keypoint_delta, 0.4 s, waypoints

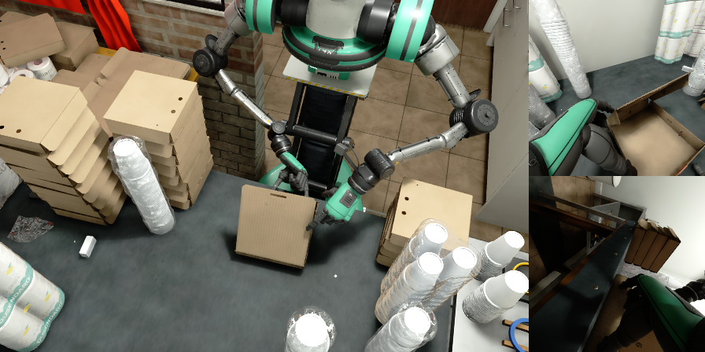R 63 1165 699, -30 37 -88, 94 0 -33, 72, tips 15 -12 123, 15 106 124, 6 44 74, -10 40 66, -21 39 60. L 130 1015 558, -46 86 22, 43 -1 90, 72, tips 15 12 123, 15 -106 123, 7 -43 74, -10 -40 66, -21 -39 59. Base. Camera 1192, -1 83 55, 100 2 0

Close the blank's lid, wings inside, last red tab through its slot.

R500500500504500499496500501t500500500i500500500m500500500r500500500l500500500 L509524537497500495503500502t500500500i500500500m500500500l500500499 B500500500
